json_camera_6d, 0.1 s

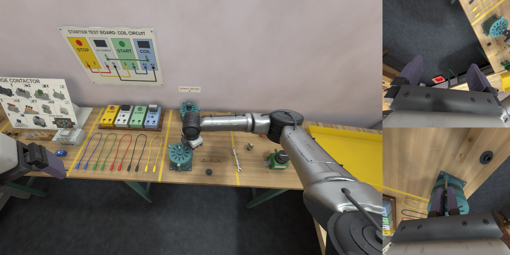R 3 88 730, 1 59 81, 55 67 -49, 9. L -288 100 259, 0 59 81, 80 -49 35, 94. Base. Camera 762, 0 -59 -81
{"right": {"position": [0.003, 0.088, 0.730], "rotation": [0.836, -0.446, 0.318, 0.548, 0.675, -0.495], "gripper": 0.009}, "left": {"position": [-0.288, 0.100, 0.259], "rotation": [-0.602, -0.647, 0.468, 0.799, -0.488, 0.352], "gripper": 0.094}, "base": [0.000, 0.000, 0.000]}

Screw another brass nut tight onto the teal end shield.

{"right": {"position": [0.002, 0.088, 0.730], "rotation": [0.874, -0.392, 0.287, 0.485, 0.709, -0.512], "gripper": 0.024}, "left": {"position": [-0.287, 0.100, 0.260], "rotation": [-0.602, -0.647, 0.468, 0.799, -0.488, 0.353], "gripper": 0.094}, "base": [0.000, 0.000, 0.000]}
